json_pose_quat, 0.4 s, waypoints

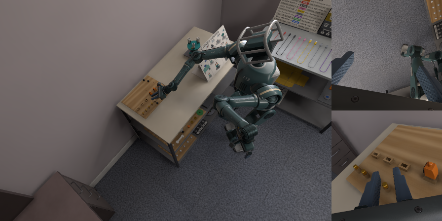R 765 -220 94, 89 -9 -46, -14 -99 -7, 23. L 314 475 378, 0 0 -100, 0 -100 0, 110. Base. Camera 650 829 1548, 2 -52 -85, -97 21 -15
{"right": {"position": [0.765, -0.220, 0.094], "rotation": [0.007, 0.850, -0.076, 0.521], "gripper": 0.023}, "left": {"position": [0.314, 0.475, 0.378], "rotation": [0.000, -1.000, 0.000, 0.000], "gripper": 0.110}, "base": [0.000, 0.000, 0.000]}

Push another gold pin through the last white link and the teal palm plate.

{"right": {"position": [0.781, -0.202, 0.065], "rotation": [0.028, 0.843, -0.052, 0.535]}, "left": {"position": [0.314, 0.475, 0.379]}}
